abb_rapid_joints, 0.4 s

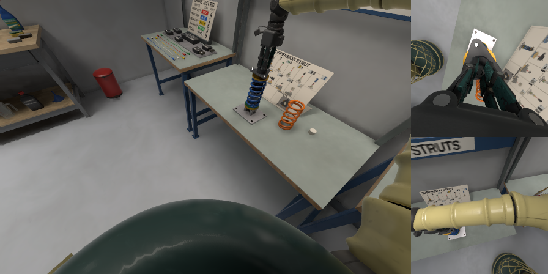R joints 129 26 41 73 -48 -77 -16, 894 -247 322, -1 0 -100, 68 -74 -1, 15. Torso joints 538. Base. Camera 127 3 662, 63 4 -77, 6 -100 0
MoveAbsJ [128.6,26.5,40.8,73.3,-47.6,-76.8,-16.2], vmax, fine, tool0;
g_MoveTo 15.1;
Set_torso [538.4];
Set_base [0.0,0.0,0.0];

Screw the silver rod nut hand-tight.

MoveAbsJ [132.1,21.9,31.4,73.2,-39.1,-72.8,30.4], vmax, fine, tool0;
g_MoveTo 0.0;
Set_torso [539.3];
